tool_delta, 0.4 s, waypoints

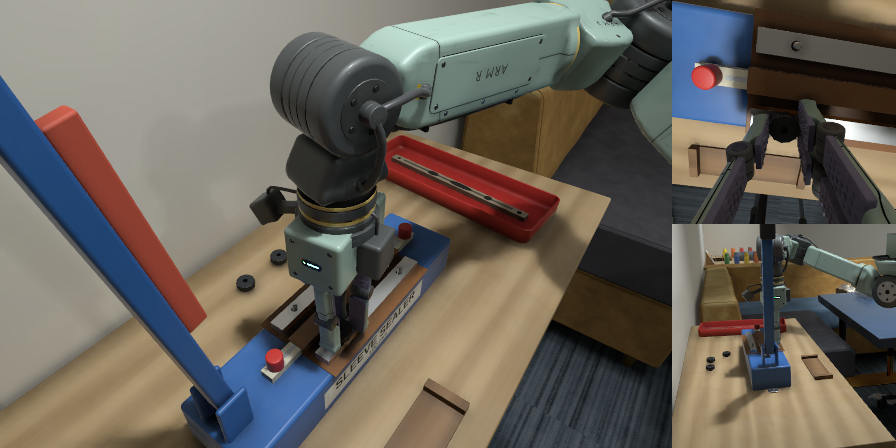R -3 367 288, 0 100 0, 49 0 87, 24. Base. Camera 461, -1 63 77, 100 2 0

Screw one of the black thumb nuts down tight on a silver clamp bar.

R499500500500500605492 B500500500
